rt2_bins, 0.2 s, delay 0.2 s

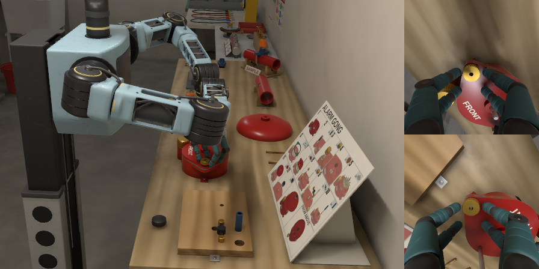R 360 61 77, 0 0 -100, -74 68 0, 34, tips 18 -25 131, 19 25 131, -19 25 131, -19 -25 131. L 339 215 77, 0 0 -100, 87 -48 0, 34, tips 19 25 131, 19 -25 131, -19 -25 131, -19 25 131. Base. Camera 340 -1209 733, 0 91 -41, 100 2 4

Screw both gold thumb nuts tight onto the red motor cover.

0 121 126 127 127 128 218 178 128 128 128 128 128 128 128 128 128 128 128 128 134 130 128 128 129 216 178 128 128 128 128 128 128 128 128 128 128 128 128 128 128 128
